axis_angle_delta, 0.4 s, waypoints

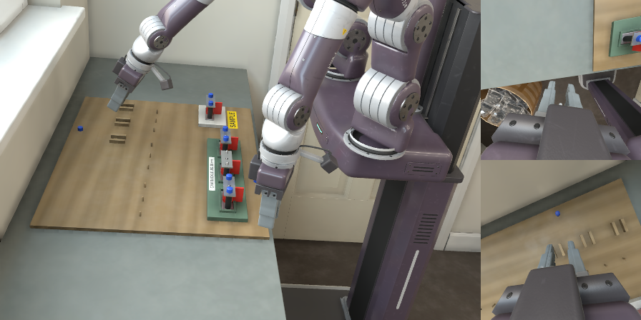R 638 -129 110, 44 -9 -90, -21 -98 0, 28. L 291 367 146, 0 -1 -100, -34 -94 0, 24. Base. Camera 448 1184 759, -9 -85 -52, -99 5 11

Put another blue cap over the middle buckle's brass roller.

right position: 8.1 -2.1 -1.4; rotation: -0.01 -0.27 0.96 11.1
left position: 0.0 0.0 0.0; rotation: 0.63 0.78 -0.04 0.1
base: 0.0 0.0 0.0
